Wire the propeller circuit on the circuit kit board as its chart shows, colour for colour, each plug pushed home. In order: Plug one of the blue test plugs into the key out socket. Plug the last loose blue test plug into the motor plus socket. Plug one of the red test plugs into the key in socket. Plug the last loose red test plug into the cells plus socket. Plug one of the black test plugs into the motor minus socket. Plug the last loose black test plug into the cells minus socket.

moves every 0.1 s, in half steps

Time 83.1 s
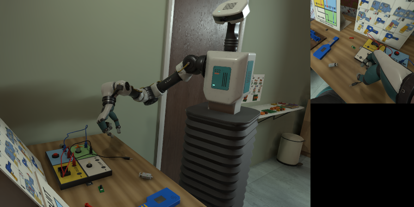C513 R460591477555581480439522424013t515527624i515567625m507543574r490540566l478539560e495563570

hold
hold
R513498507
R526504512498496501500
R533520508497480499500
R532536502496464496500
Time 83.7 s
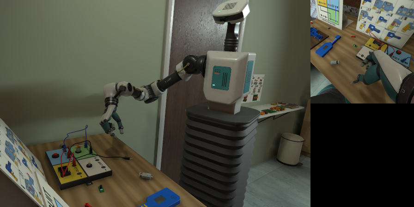C513 R464593479556581482443522421013t515527624i515567625m507543574r490540566l478539560e496562573

R530544503488454495500
R528546511482452496500
R524550517479456499500
R523554520479460499500
R522556516479462502500
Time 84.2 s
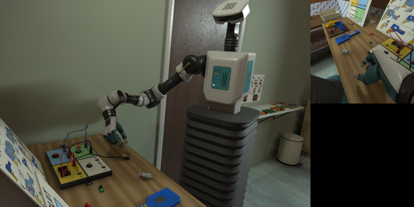C513 R470606483563577494479510403013t515527624i515567625m507543574r490540566l478539560e499568568

R518554513479466502500
R513546507486480503500
R505534502494492501500
R503518501
hold
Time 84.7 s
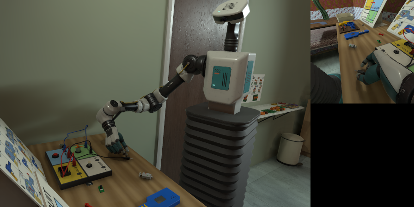C513 R473617484564577496495499400013t515527624i515567625m507543574r490540566l478539560e501572563

hold
hold
R502498499
R500502496501498502500
R501506493
R503508492501498502500
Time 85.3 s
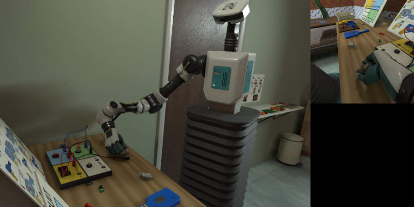C513 R472619484563578497496500400013t515527624i515567625m507543574r490540566l478539560e502573561

R504508496
R504508498
R502508499
R500508500
R502506499
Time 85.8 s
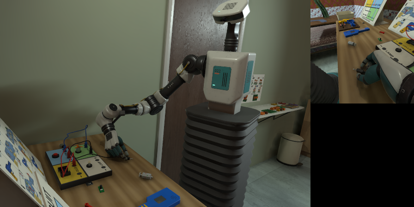C513 R472622483563578498496500400013t515527624i515567625m507543574r490540566l478539560e502574559

R502506499
R502504499
R503504501
hold
R503496501
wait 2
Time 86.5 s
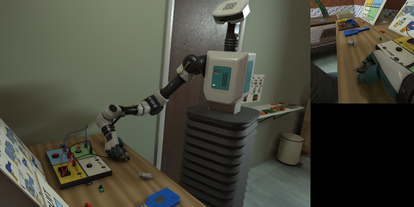C513 R473623483563578497496500400013t516527624i515566625m507543574r490540566l478539560e503575558

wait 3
R502498499t499503500i500495500
R502500499
Rt500503500i501495500
R503500501t500503500i501495500
Rt499503500i500495500
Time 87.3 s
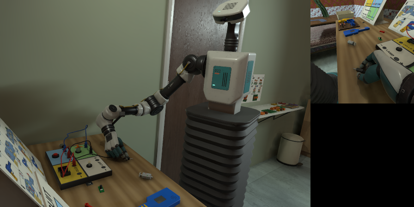C513 R472623483563578498496500400007t516530624i516561626m507543574r490540566l478539560e503575558

Rt499503500i500495500
Rt499504500i500494500
Rt499504500i501494500
Rt499502500i501494499
Rt499505498i501493497l500500499
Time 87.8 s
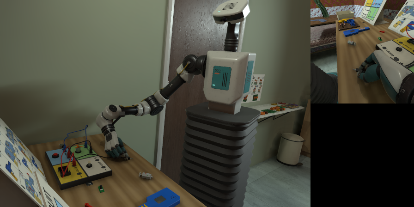C513 R472623483563578497496500400002t516532625i516556627m507543574r490540566l478539560e503575558

Rt500511496i502489495m500500497r500500497l501500497
Rt500515495i502486494
R503496501m500500497r500500497l501501497
R502490499t500514496m500500497r500500497l501501497
R502478499t500512497i502489496m500500497
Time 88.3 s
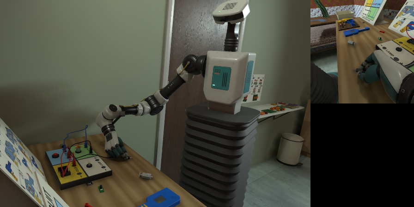C513 R473622483563578498496500400001t515533624i516554625m507543570r490540562l479540556e503575558

R502456499501498502500t501507498i501493498m500500497r500500497l500500498
R503428496502498504500t501506498i501494498m500500497r500501497l500500498
R502402490504498512500m500500497
R503382483506496521500m500501498l500501499
R503374474509496531500r499502499
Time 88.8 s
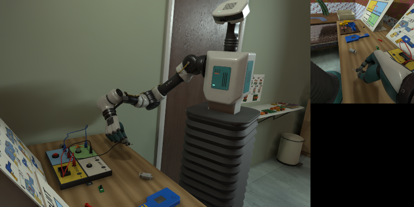C513 R472600481553585502498503400002t515532624i516555626m507544566r490541558l479541553e498569564

R502372463507500537500t501509498i501492497m500501498l500501499
R501380453502506539500t501510498i501490497r500501499
R498384443496512540500t502512497i502489496m500500498r500501499
R495400433490516538500t501513496i502487495
R494418425487518536500t502514495i503486494m500500499r500501499l500501499
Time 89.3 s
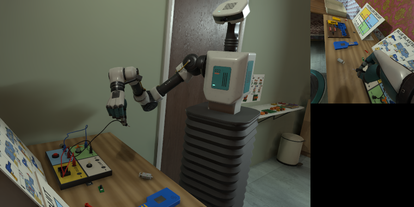C513 R470575469524597498490500400002t516533624i516555626m507545563r490543557l478541552e494568554

R486442424488516533500
R476464425493514530500r500500499
R462488429499514530500
R451512433503516528500
R443534444508518529500
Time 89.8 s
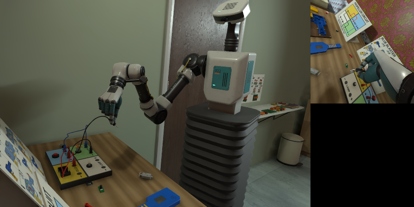C513 R461567450497599490478490403001t516534624i518555626m507545563r490543556l478542551e506576520

R441550458513518534500
R444558468516518537500
R451560473518518540500
R458558479522518543500
R463560480524518544500
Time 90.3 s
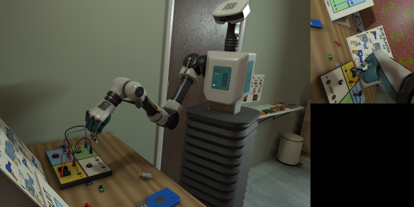C513 R445582441463593508463493407001t516534624i518555626m507545563r490543556l478542551e520578505

R468560480524516544500
R473562482524516544500t503513496
R477564485523514542500
R479564486523514538500
R483564488518510531500
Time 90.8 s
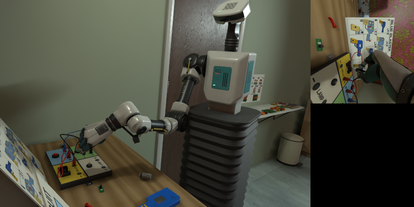C513 R437595438439573530453496412001t517533624i518555625m507545563r490543556l478542551e531579499

R487566488513506522500
R491562496509504513500
R495546498t502511497i500488496
R500530500t502510497i500490496
Rt502505499i500494498
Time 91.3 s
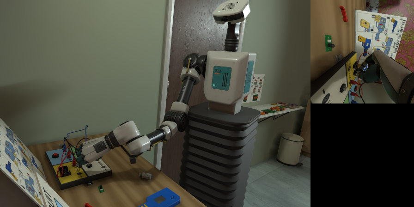C513 R435609436432564536450496414002t517533624i516555626m507545563r490543556l478542551e531579499

Rt501506499m500500501r500500501l501499501
hold
Rm500500502
hold
R500500500504500498500
R497502499510500497500
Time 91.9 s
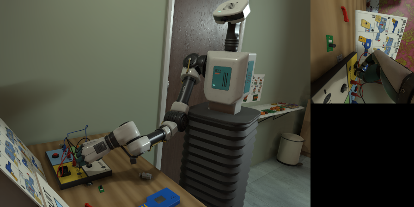C513 R435609436432564536450496413002t518533624i516555626m507545565r490543557l479541552e530579499

R497502499513500495500
R500504500513500495500
R502504499
R502504499t499506498r500499501l500500501
R503504501t498507498i501492498
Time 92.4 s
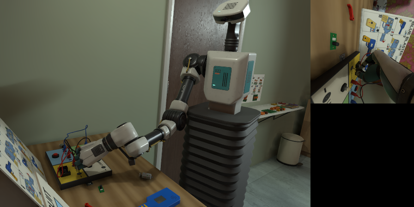C513 R434611436434563542450505414002t517533624i516555626m507545565r490543557l479541552e529576496

R503502501
R503502501
R502502499
R502504499
R503506501
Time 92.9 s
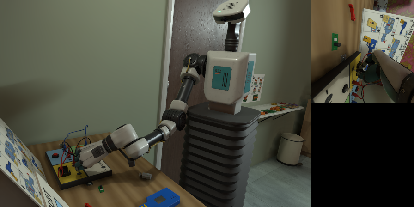C513 R434612436434562542450505414002t514533624i516555626m507545565r490542558l478541553e528576496

R503496501t502507498i502491497
Rt503508498i502490496m500500499r500501499l500500499
Rt502508498
Rm500500498r500501498
hold
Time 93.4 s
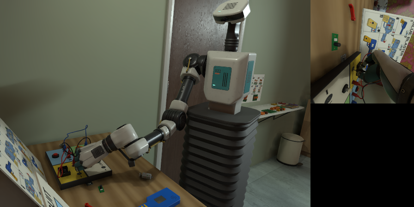C513 R434612436434563542450505414002t515533624i517555626m507545564r490543557l478541552e528576496

hold
Rt502507498i501493498l500501499
Rm500500501l501500500
R503494501r500500501
R503490501l501499501
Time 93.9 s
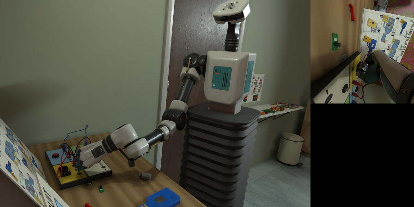C513 R434612436434563542450505414002t515533624i517555626m507545564r490543556l478541551e528576496

R503490501495500498500
R503494501488500495500
R502494504486500494500
R503492505484500495500
R502490504484500495500
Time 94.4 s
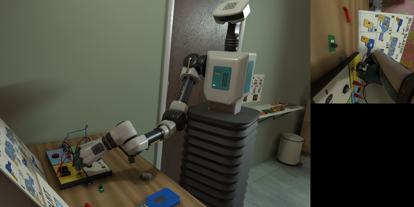C513 R434611436437569536450499413002t515533624i517555626m507545564r490543557l479541552e529578498

R502488504483500493500
R501492502488500495500m500499501r500499501l500500501
R503498501
R503502501
R503504501
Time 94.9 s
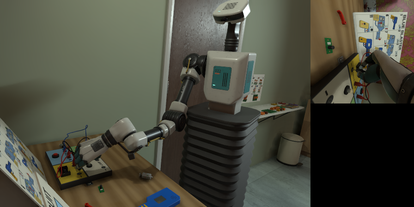C513 R434611437440574530450494414002t515533624i517555626m507544565r490542558l478541553e529579500

R503504501
R503502501
R503504501t502507498i501491497
R503508501t502509498i501490497m500501499r499501499l500501499
R503496501t503511497i502488495r499501498
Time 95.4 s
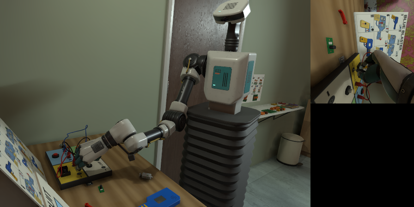C513 R434612437439574530450494414001t515533624i516555626m507544565r490542558l478541553e529579500

Ri502487495m500501499l500501499
Rt501512496i502487495m500500499l500500499
Rt500512497
hold
hold
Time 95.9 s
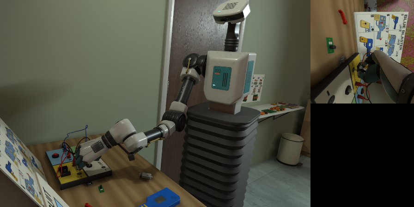C513 R434612437440574530450494414002t515533624i516555626m507545563r490543556l478542551e529579500

R502494499t501508498i502491497m500500499
R500492500499500498500t501507498i501492498m499500500
R497490499498500496500m500500501r500500501l501500501
R498494501498500496500m500500502
R501500502t501508498i502491497
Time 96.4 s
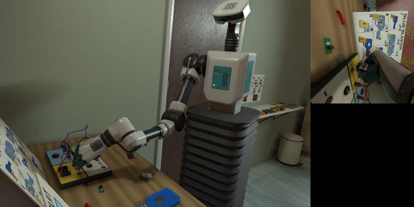C513 R433611436441575529450494414002t515532625i516555626m507545564r490543557l478542552e528578500

R503504501
R503504501
R503502501
R503502501
R503504501
